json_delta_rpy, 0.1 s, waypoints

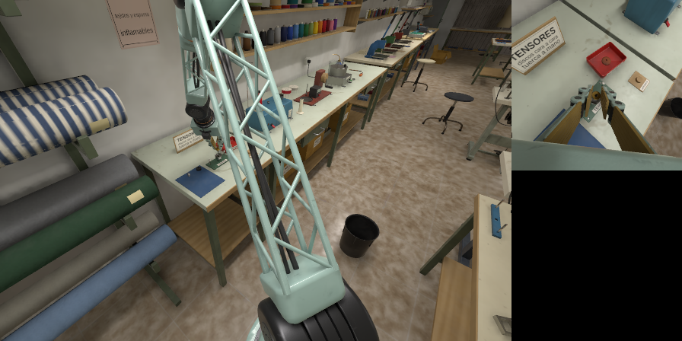R 802 -505 992, 27 -43 -86, -84 -54 0, 21. Camera 33 142 1607, 48 -61 -62, -79 -62 0

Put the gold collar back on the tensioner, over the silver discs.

{"arm": {"position": {"x": 0.0, "y": -0.1, "z": -4.9}, "rotation": {"roll": 0.3, "pitch": 0.2, "yaw": -0.1}, "grip": 0.10}}
